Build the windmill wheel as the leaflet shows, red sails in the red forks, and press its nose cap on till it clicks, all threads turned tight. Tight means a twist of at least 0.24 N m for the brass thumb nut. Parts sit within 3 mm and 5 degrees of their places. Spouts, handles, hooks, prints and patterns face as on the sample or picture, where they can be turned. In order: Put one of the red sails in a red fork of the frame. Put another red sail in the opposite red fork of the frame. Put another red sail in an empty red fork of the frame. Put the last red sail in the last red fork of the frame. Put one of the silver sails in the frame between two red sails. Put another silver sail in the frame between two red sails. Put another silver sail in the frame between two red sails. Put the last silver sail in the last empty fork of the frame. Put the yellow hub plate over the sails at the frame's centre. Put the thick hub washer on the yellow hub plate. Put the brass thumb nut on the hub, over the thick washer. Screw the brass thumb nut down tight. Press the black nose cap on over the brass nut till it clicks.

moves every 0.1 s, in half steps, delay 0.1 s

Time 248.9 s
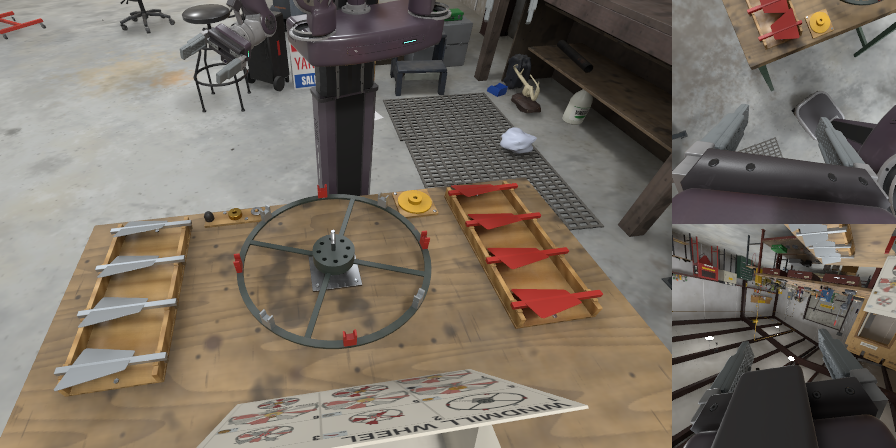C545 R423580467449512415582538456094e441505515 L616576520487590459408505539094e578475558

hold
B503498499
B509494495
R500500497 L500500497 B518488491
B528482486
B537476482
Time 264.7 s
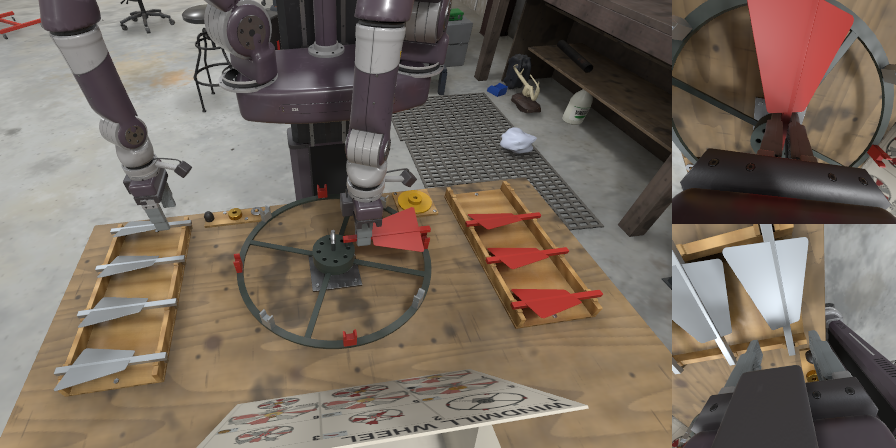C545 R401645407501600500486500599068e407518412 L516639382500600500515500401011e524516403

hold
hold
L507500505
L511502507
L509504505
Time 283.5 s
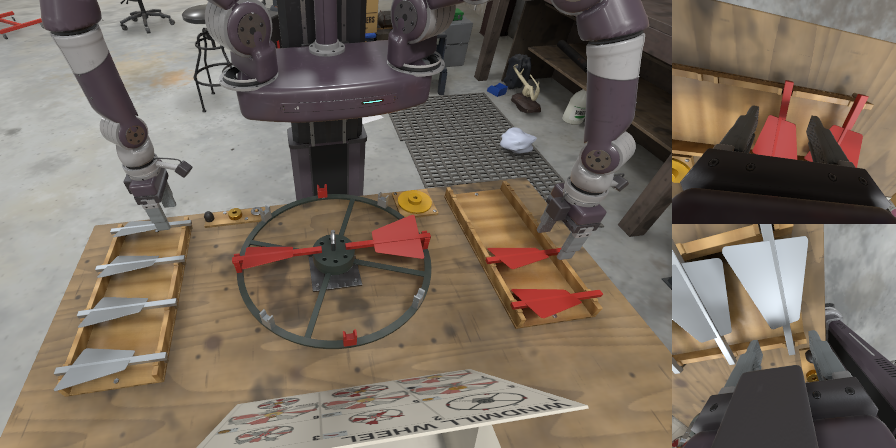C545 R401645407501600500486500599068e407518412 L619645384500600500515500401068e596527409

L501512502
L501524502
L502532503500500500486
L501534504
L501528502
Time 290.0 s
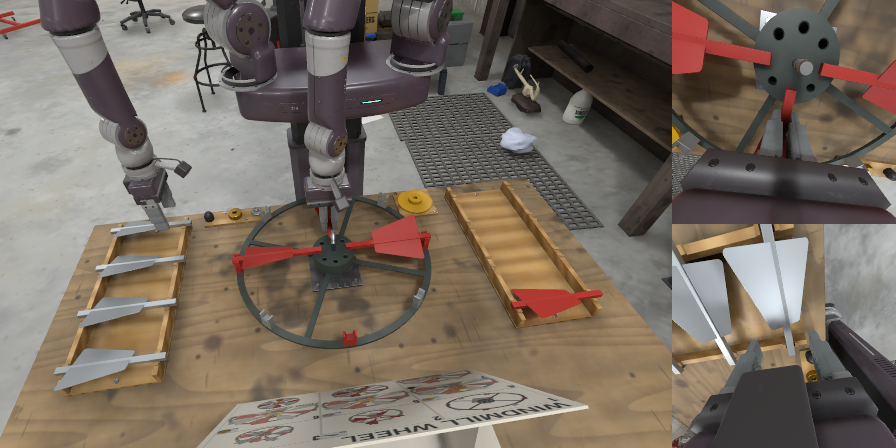C545 R401645407501600500486500599068e407518412 L498645398500600500401500485011e507520411

hold
hold
L502504503500500500517
hold
hold
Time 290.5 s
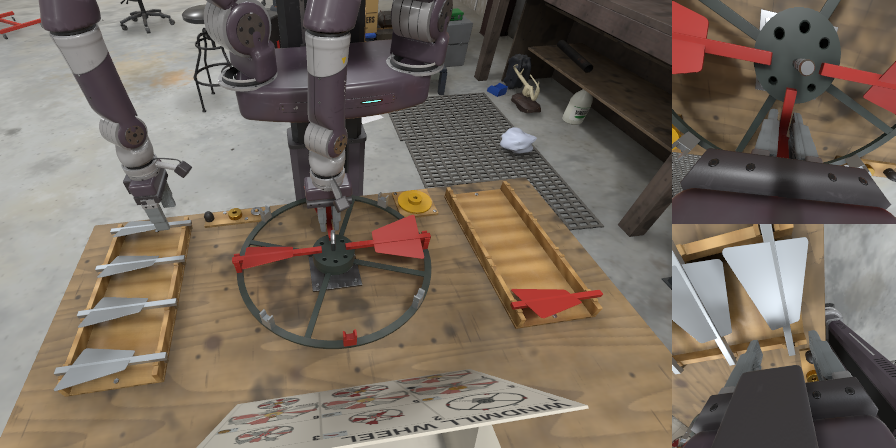C545 R401645407501600500486500599068e407518412 L498646398500600500401500485029e507520411

R501498502
L501494502
L501488502
L501474502
L501454502
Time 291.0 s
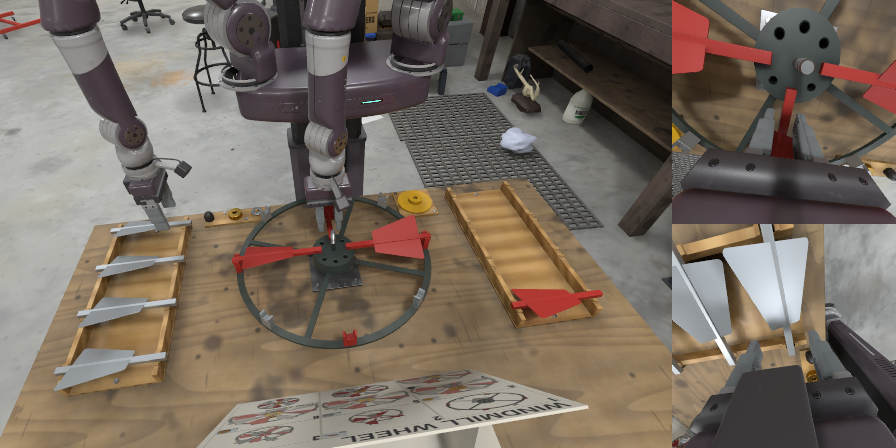C545 R401645407501600500486500599068e407518412 L498645398500600500401500485028e507520411

L513442497500496500540
L535446490500488500500
L565464482500478500500
L590484472500468500500
L605496465502464499500
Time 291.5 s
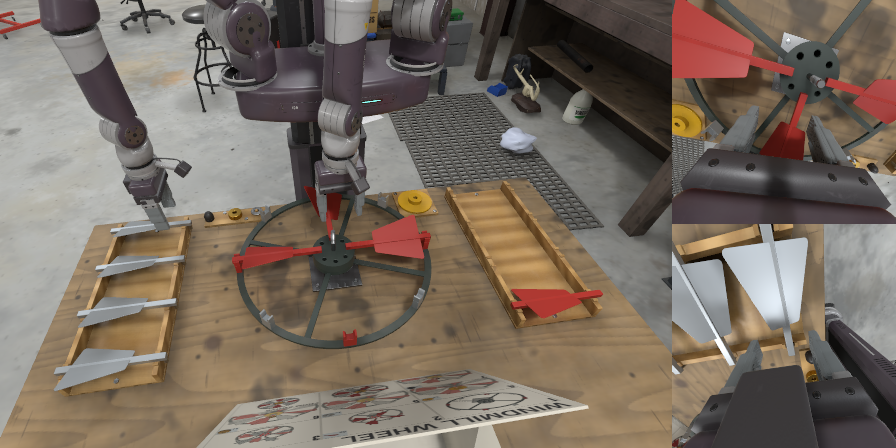C545 R401645407501600500486500599068e407518412 L504633396500600499403500477068e515509413

L611500463502462499500
L611500466500460500500
L611500466499460498500
L611498466499462498500
L611498466500462497500
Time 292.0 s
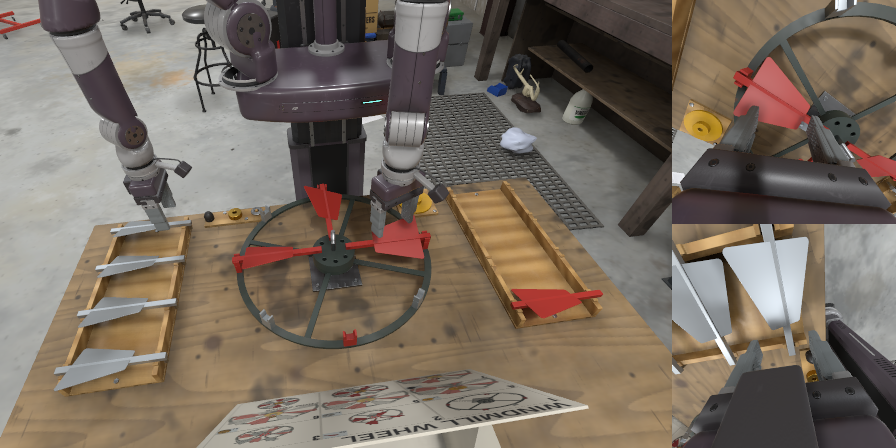C545 R401645407501600500486500599068e407518412 L531633387499600500416499446068e535508405

L612500464500460497500
L612500464499460498500
L611500466499462498500
L612500467499462498500
L611500466499460498500
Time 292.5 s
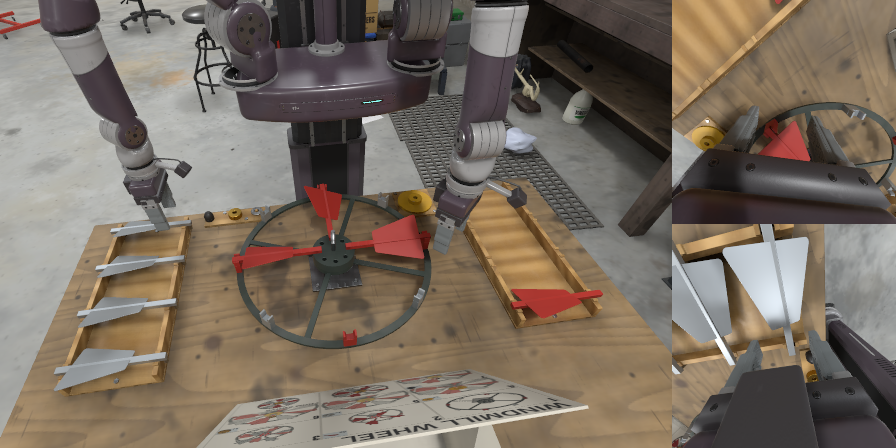C545 R401645407501600500486500599068e406518412 L562633376499600500442500419068e556510402

L611504466500460497500
L611508466500460497500
L609512464499462498500
L609516464499462498500
L608518465499462498500
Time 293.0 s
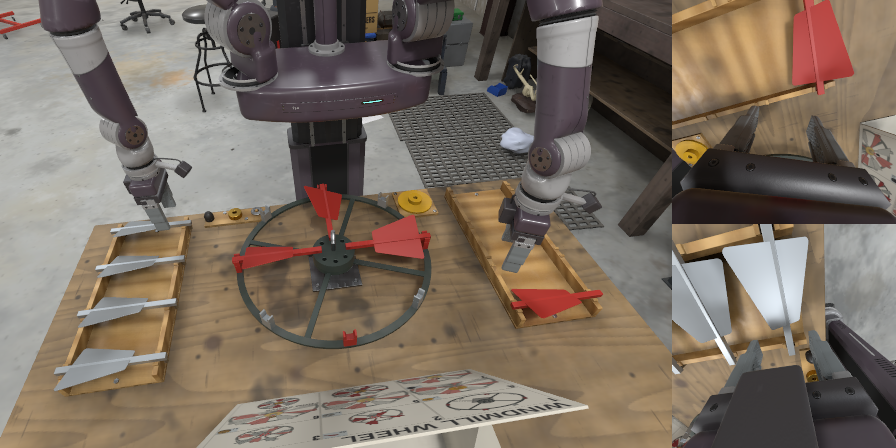C545 R401645407501600500486500599068e406518412 L589635367499600500473500404068e573517401

L609518467499462498500
L609518467499462498500
L600520469499464498500
L587522471499468498500
L565522479499476498500
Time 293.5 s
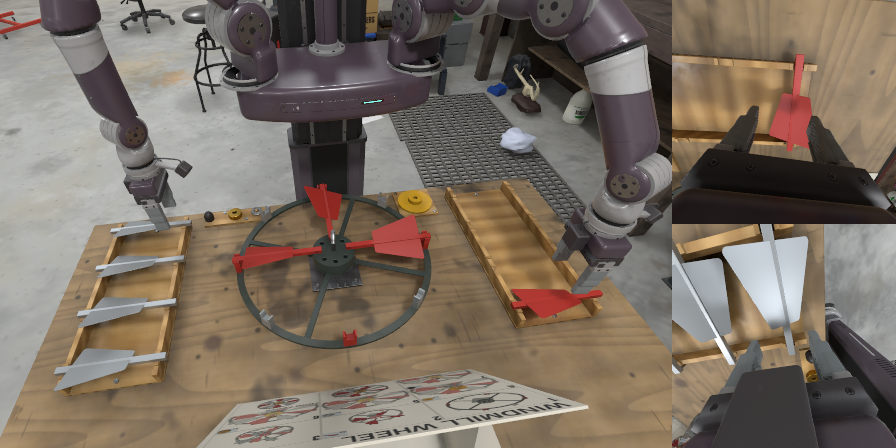C545 R401645407501600500485500599068e406518412 L616640358499600500506500400068e588532400

L540522489499486498500
L517520496499494498500
L504514499
L500508500
hold
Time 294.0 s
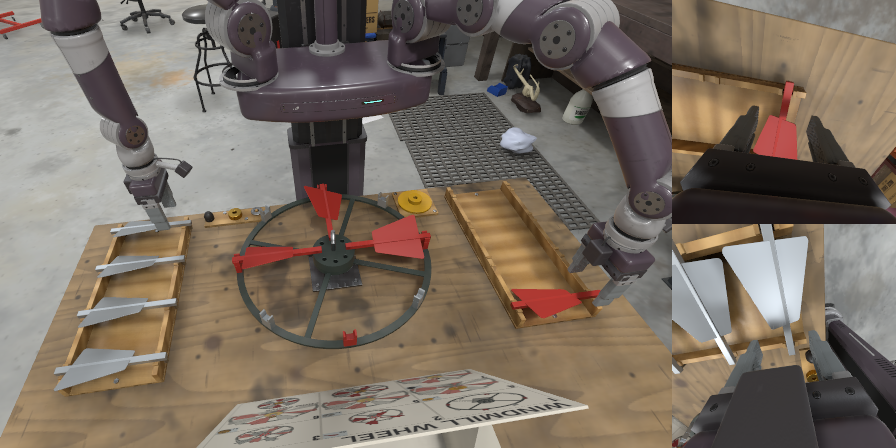C545 R401645407501600500486500599068e406518412 L623644356500600500515500401068e592543400

hold
hold
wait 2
L500504503500500500472
L501512502
L501524502
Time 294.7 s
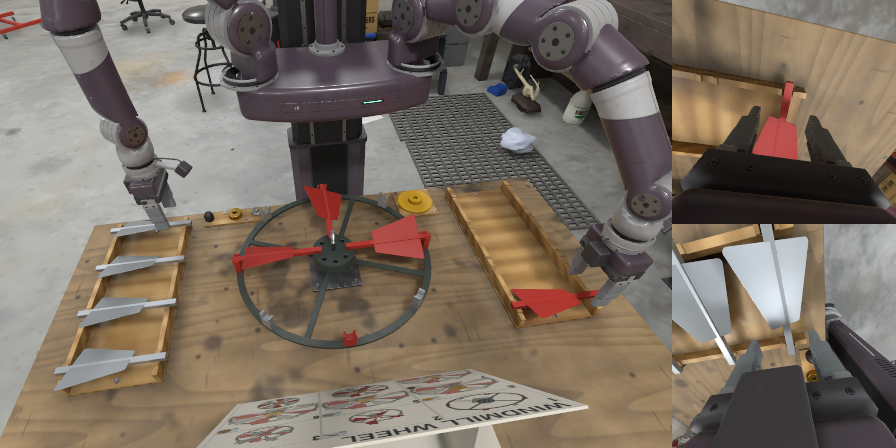C545 R401645407501600500486500599068e407518412 L623646356500600500515500401048e592544399

L502530503500498500486
L502532503
L501528502
L500518500
L498510501
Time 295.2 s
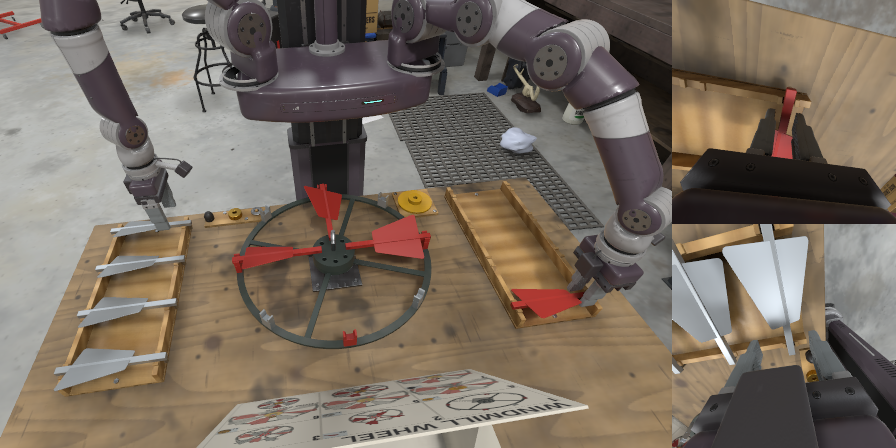C545 R401645407501600500486500599068e407518412 L624654356500600500516500401026e593551399

hold
hold
hold
L501498502500500500474
hold
hold
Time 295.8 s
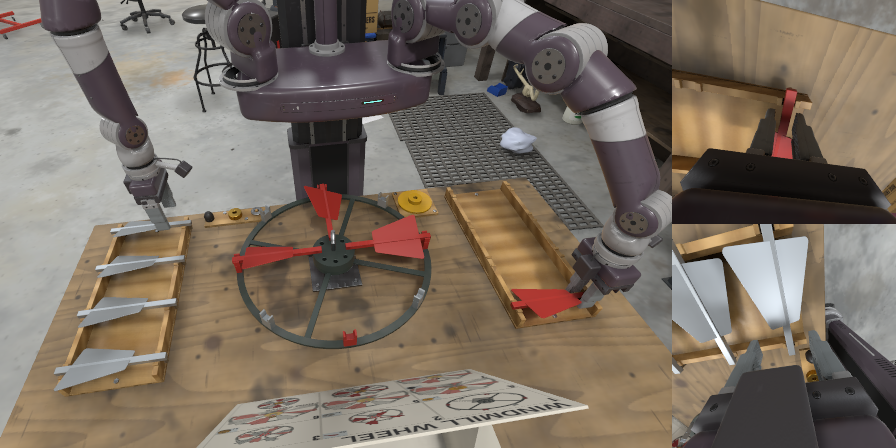C545 R401645407501600500486500599068e407518412 L624654356500600500516500401026e593553399

hold
L500494503
L500488503
L500468503
L498440501
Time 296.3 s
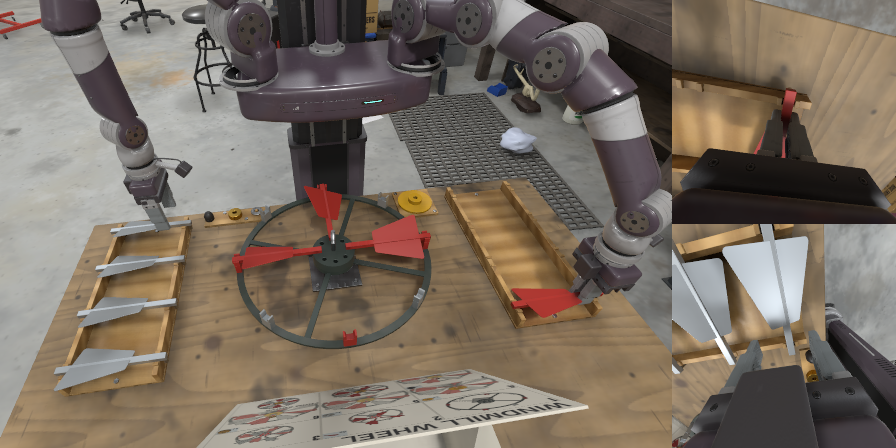C545 R401645407501600500486500599068e407518412 L624654356500600500516500401011e593552399

L487424503500496500500
L465428505500488500500
L438440506501478502500
L415454506501470502500
L401464507501464502500
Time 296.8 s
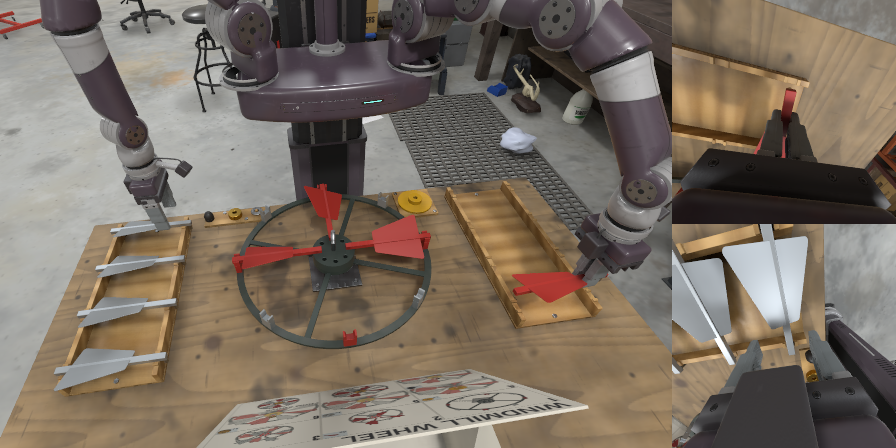C545 R401645407500600500486500599068e407518412 L617638356501600500524499403011e588534399

L398468510500462503500
L396472511500462503500
L396480511500462503500
L397488508501462502500
L398494507500462503500
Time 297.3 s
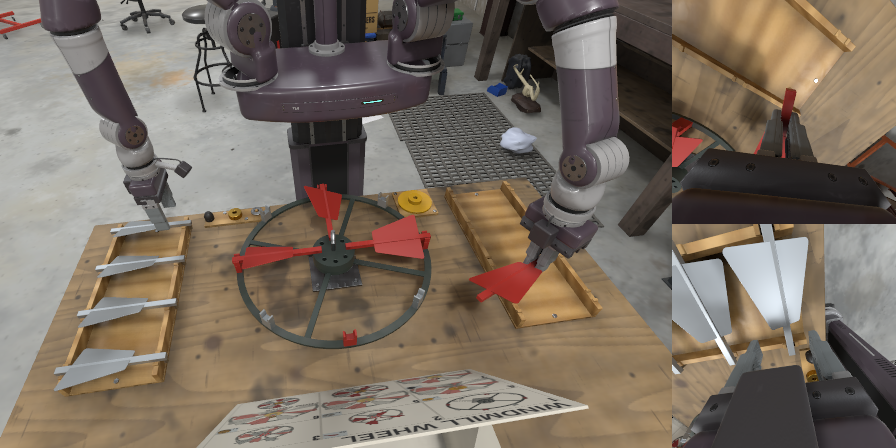C545 R401645407501600500486500599068e407518412 L591631358501600500554499416011e574520399

L397498508500462503500
L398498507500462503500
L398500510500462503500
L398500510500462503500
L398498510500462503500
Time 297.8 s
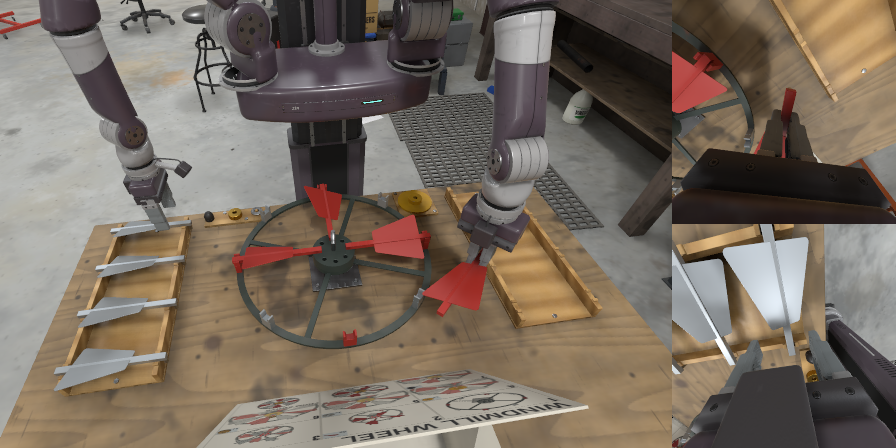C545 R401645407501600500486500599068e407518412 L565630359501600500579499439011e558515398

L398498507500462503500
L398498510500462503500
L398498510500462503500
L399498509500464503500
L398498507500464503500
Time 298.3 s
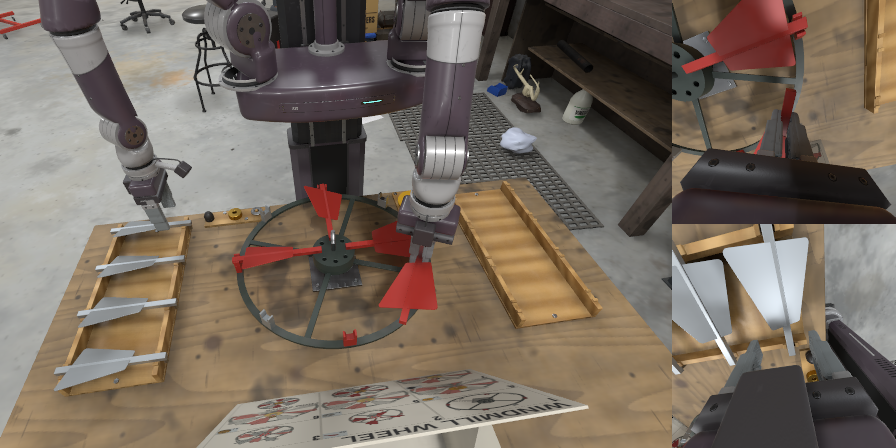C545 R401645407501600500486500599068e407518412 L539630361501600500595499470011e541514398

L398498507500462503500
L399500509500462503500
L405502509500464503500
L417506508500470503500
L438514506498476501500
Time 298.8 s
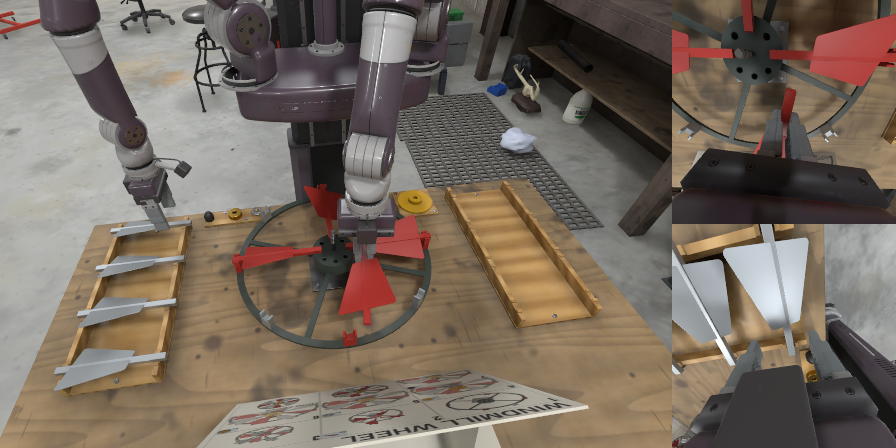C545 R401645407501600500486500599068e407518412 L515630363501600501600499499011e525516401

L461524506498484501500
L480528503
L493532501
L498528501
L501516502498498501500
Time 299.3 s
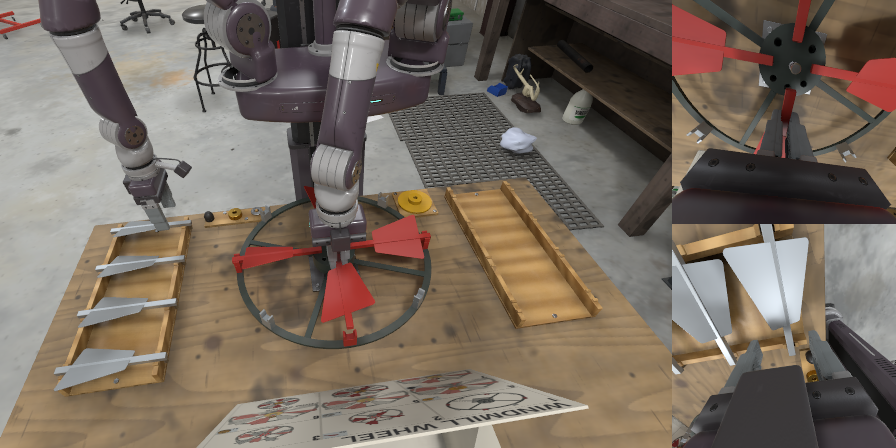C545 R401645407501600500486500599068e407518412 L503637364501600501599499514011e519522400

L501506502
hold
hold
hold
hold
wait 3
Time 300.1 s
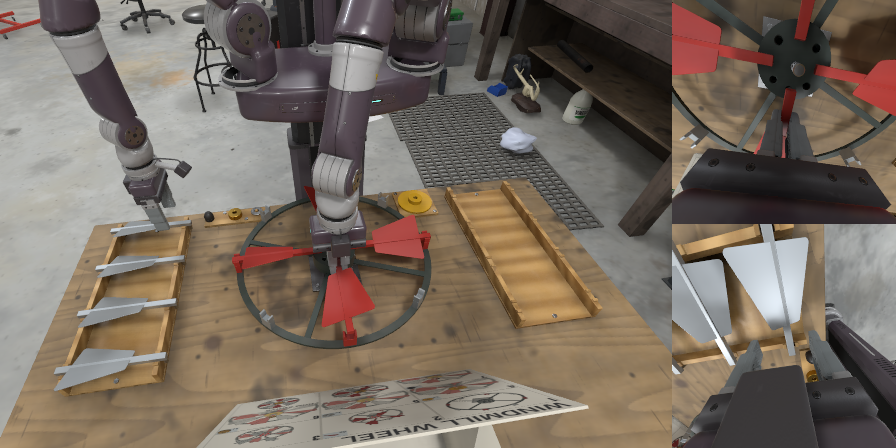C545 R401645407501600500486500599068e407518412 L503640364500600500599500515011e518524399

L502498503
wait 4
L503500500
L503504500
L503506500
L503510500
L501514502
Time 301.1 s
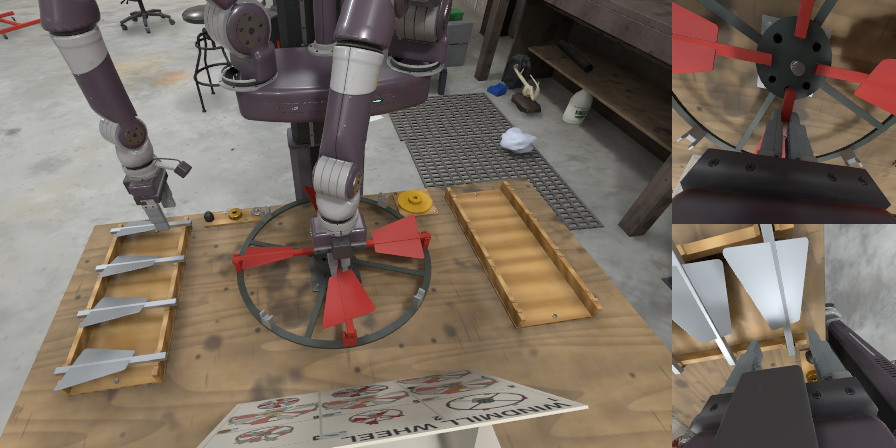C545 R401645407501600500486500599068e407518412 L503641363500600500599500515011e518525399

L501516502
L502518503
L502512503
L502508503
hold
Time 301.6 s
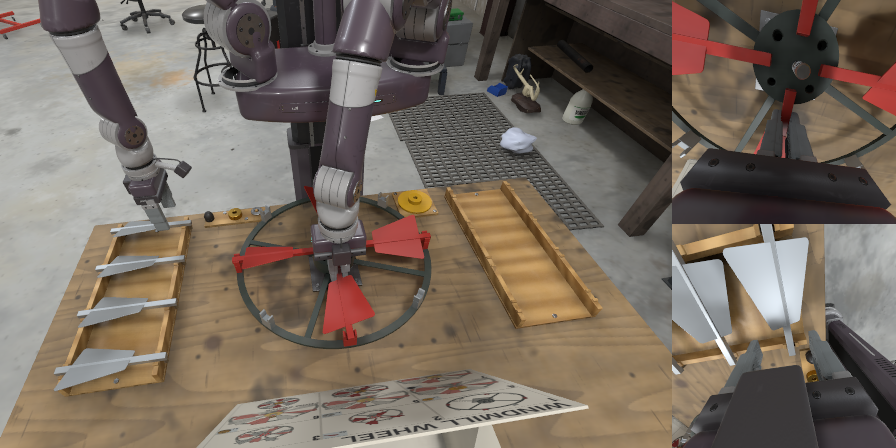C545 R401645407501600500486500599068e407518412 L503645363500600500599500515011e518529398

hold
L502500503500500500517
hold
hold
hold
